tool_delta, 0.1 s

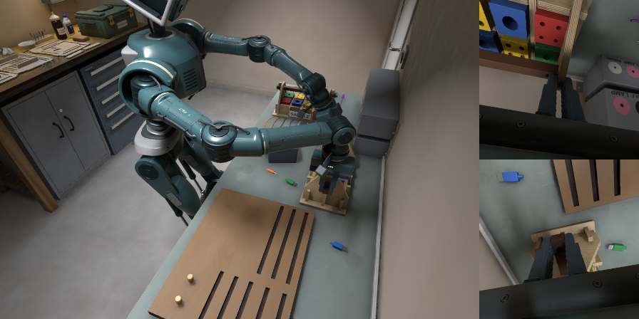R 237 631 600, 0 100 0, -92 0 39, 17. L 333 613 847, 49 85 -20, 38 -1 92, 8. Base. Camera 1599, -2 65 76, 100 3 0

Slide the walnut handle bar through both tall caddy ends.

R497500500500499500483 L500498499501500500492 B500500500
